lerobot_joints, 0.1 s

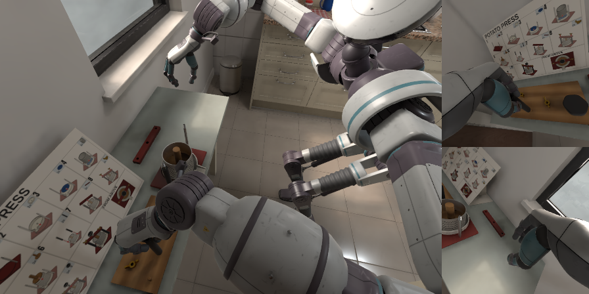R joints 144 49 -96 115 74 -69 56, 744 -107 235, 0 0 -100, 96 26 0, 42, tips 21 27 153, 29 89 154, 5 89 155. L joints -38 104 76 106 66 -65 52, 762 490 151, 1 0 -100, -96 -27 -1, 11, tips 22 -41 152, 30 -73 154, 5 -71 154. Torso joints 287. Base. Camera 587 640 715, -1 -64 -77, -100 -2 2
{"right_j1.pos": 143.8, "right_j2.pos": 48.5, "right_j3.pos": -96.2, "right_j4.pos": 114.9, "right_j5.pos": 73.8, "right_j6.pos": -68.8, "right_j7.pos": 55.9, "right_grip.pos": 35, "right_thumb_x.pos": 21.2, "right_thumb_y.pos": 26.8, "right_thumb_z.pos": 153.0, "right_index_x.pos": 29.5, "right_index_y.pos": 88.7, "right_index_z.pos": 154.1, "right_middle_x.pos": 5.3, "right_middle_y.pos": 89.3, "right_middle_z.pos": 154.6, "left_j1.pos": -38.0, "left_j2.pos": 103.9, "left_j3.pos": 75.9, "left_j4.pos": 106.5, "left_j5.pos": 65.6, "left_j6.pos": -65.4, "left_j7.pos": 51.8, "left_grip.pos": 9, "left_thumb_x.pos": 21.7, "left_thumb_y.pos": -40.8, "left_thumb_z.pos": 152.5, "left_index_x.pos": 30.2, "left_index_y.pos": -72.7, "left_index_z.pos": 154.4, "left_middle_x.pos": 5.5, "left_middle_y.pos": -71.2, "left_middle_z.pos": 154.2, "t1.pos": 286.5, "forward.pos": 0.0, "left.pos": 0.0, "turn_left.pos": 0.0}

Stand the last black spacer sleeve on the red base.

{"right_j1.pos": 143.8, "right_j2.pos": 48.6, "right_j3.pos": -96.2, "right_j4.pos": 114.9, "right_j5.pos": 73.8, "right_j6.pos": -68.8, "right_j7.pos": 55.9, "right_grip.pos": 35, "right_thumb_x.pos": 21.4, "right_thumb_y.pos": 27.3, "right_thumb_z.pos": 153.0, "right_index_x.pos": 29.4, "right_index_y.pos": 88.8, "right_index_z.pos": 154.1, "right_middle_x.pos": 5.4, "right_middle_y.pos": 89.3, "right_middle_z.pos": 154.6, "left_j1.pos": -34.8, "left_j2.pos": 104.3, "left_j3.pos": 76.5, "left_j4.pos": 105.9, "left_j5.pos": 68.1, "left_j6.pos": -68.3, "left_j7.pos": 50.0, "left_grip.pos": 0, "left_thumb_x.pos": 22.3, "left_thumb_y.pos": -47.8, "left_thumb_z.pos": 150.7, "left_index_x.pos": 29.8, "left_index_y.pos": -68.5, "left_index_z.pos": 152.7, "left_middle_x.pos": 5.7, "left_middle_y.pos": -69.2, "left_middle_z.pos": 153.1, "t1.pos": 286.6, "forward.pos": 0.0, "left.pos": -0.1, "turn_left.pos": 0.0}
